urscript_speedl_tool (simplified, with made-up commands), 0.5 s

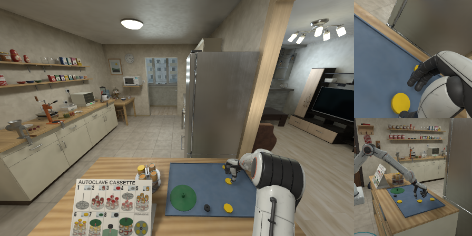R 409 752 681, -1 100 0, 3 0 100, 59, tips 21 26 176, 33 106 178, 9 107 178, -14 57 94, -30 55 84. Base. Camera 819, 0 37 93, 100 0 0

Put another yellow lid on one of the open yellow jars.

speedl(in_tool([0.001, -0.001, 0.030, 0.01, -0.01, -0.02]), a=5)
rq_move(145)
set_thumb([0.000, 0.000, 0.000])
set_index([0.000, 0.000, 0.000])
set_middle([0.000, 0.000, 0.000])
set_ring([0.000, 0.000, 0.000])
set_little([0.000, 0.000, 0.000])
set_base([0.000, 0.000, 0.000])
